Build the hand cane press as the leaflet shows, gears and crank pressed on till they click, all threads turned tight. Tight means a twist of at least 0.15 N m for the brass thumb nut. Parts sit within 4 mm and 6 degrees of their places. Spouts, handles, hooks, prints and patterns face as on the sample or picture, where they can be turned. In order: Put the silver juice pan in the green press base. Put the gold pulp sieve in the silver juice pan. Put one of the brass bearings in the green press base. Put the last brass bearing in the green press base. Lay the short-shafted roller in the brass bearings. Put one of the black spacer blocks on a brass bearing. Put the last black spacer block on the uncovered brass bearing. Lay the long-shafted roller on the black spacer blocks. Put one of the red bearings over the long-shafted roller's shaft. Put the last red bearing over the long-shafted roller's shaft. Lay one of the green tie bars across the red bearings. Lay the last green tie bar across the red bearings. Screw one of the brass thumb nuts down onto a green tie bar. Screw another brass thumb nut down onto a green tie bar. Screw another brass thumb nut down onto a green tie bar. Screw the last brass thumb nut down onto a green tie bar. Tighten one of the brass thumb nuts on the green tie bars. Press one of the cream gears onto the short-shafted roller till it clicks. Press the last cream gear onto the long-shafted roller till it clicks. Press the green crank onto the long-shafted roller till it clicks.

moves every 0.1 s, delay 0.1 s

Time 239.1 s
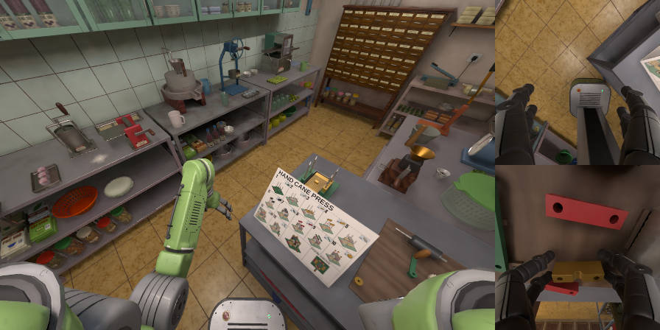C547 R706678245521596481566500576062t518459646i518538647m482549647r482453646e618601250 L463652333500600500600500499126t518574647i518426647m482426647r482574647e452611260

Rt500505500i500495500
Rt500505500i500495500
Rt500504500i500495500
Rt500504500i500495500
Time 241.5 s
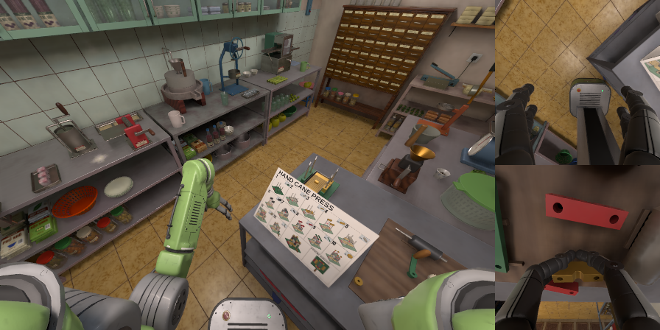C547 R706678245521596481566500576000t518491647i518505647m482549647r482453646e618601250 L463652333500600500600500499126t518574647i518426647m482426647r482574647e452611260

Rt500503498i500493497m500494500r500506500
hold
Rt500504498i500493497m500494500r500506500
Rt500504499r500506500
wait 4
Rt500503498
hold
hold
Ri500495498
R498498499t500503499
R498494499
R499489500
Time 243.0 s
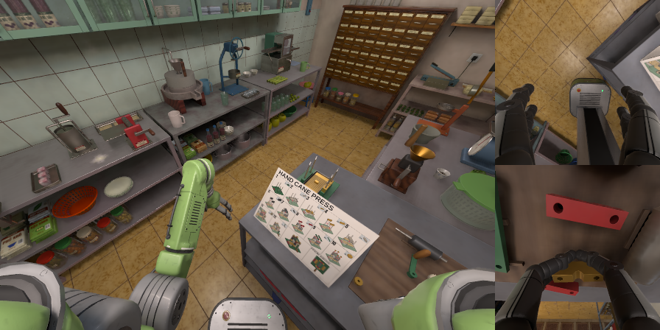C547 R706678245521596481566500576000t518492646i518504647m482547647r482454647e618601250 L463652333500600500600500499126t518574647i518426647m482426647r482574647e452611260

R497480502500498500500
R493474507500496500500t500503499
R484474518500490500500t500502499
R476476530500484500500
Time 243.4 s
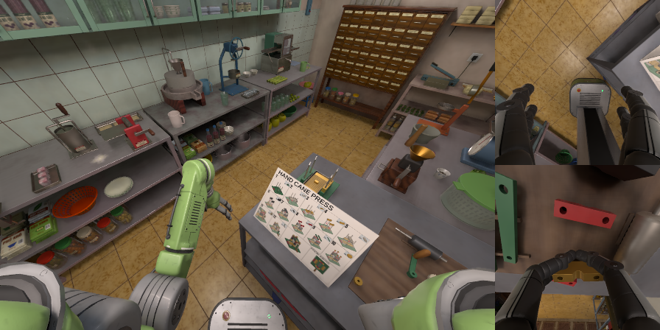C547 R704670248522596482562500579000t518491646i518504647m482547647r482454647e615601250 L463652333500600500600500499126t518574647i518426647m482426647r482574647e451611260

R470478539500479500500
R467478544500475500500
R466480546500474500500
R466481546500474500500
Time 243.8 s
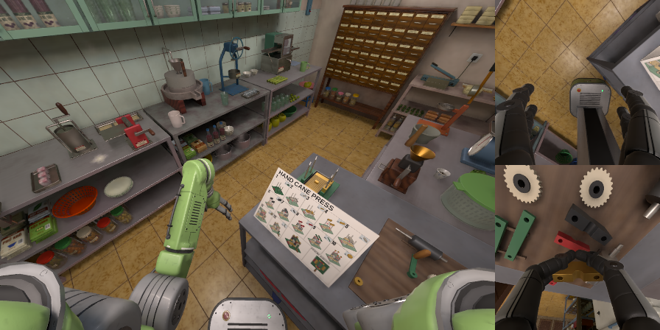C547 R692661265527596490533500594000t518491646i518504647m482547647r482454647e601605254 L463652333500600500600500499126t518574647i518426647m482426647r482574647e452611260

R466482546500474501500i500496498
R466482547500474501500
R466482547500475501500
R465483547500475501500
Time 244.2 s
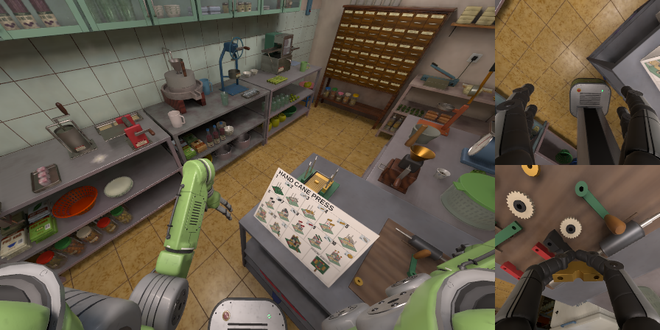C547 R678654286528596500495501600000t518491646i518504647m482547647r482454647e590608258 L463652333500600500600500499126t518574647i518426647m482426647r482574647e452611260

R465484547501475501500
R465484547501475500500
R465484547501475500500
R464484547500476501500
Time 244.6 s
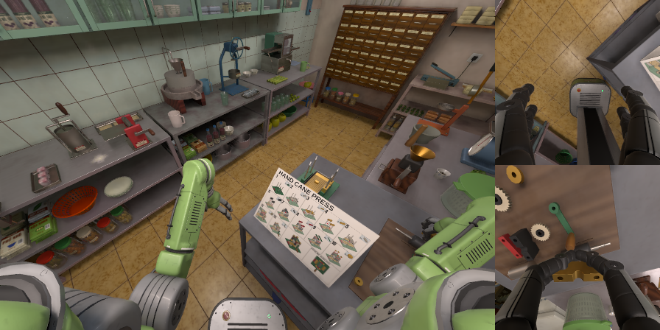C547 R663648306526596511460501592000t518491646i518504647m482547647r482454647e582607262 L463652333500600500600500499126t518574647i518426647m482426647r482574647e452611259

R464484547500476501500
R464485546501475501500
R464485546501475501500
R463486546501475500500
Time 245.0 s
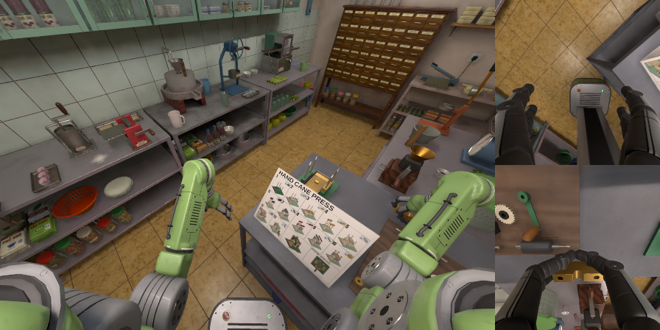C547 R648642327520596519430501571000t518491646i518504647m482547647r482454647e579605267 L463652333500600500600500499126t518574647i518426647m482426647r482574647e452611259

R463487546501475500500
R463487545501475500500
R462488544500474501500
R461490545500473501500t500502499
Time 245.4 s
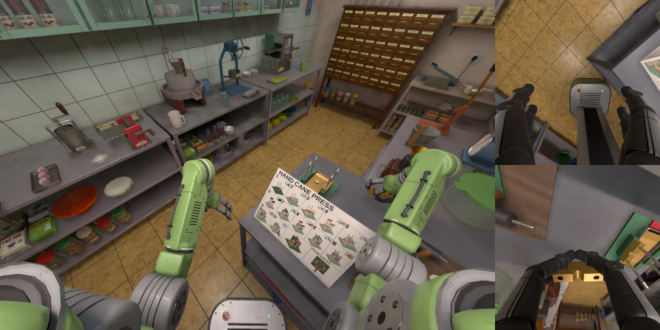C547 R632637347511596525408501540000t518491646i518504647m482548647r482454647e577602275 L463652332500600500600500499126t518574647i518426647m482426647r482574647e452611259

R461491545501473500500e499493525
R461492544501473500500i500497498e499493527
R461493544501472500500e499491529
R460494544501471501500e498488531
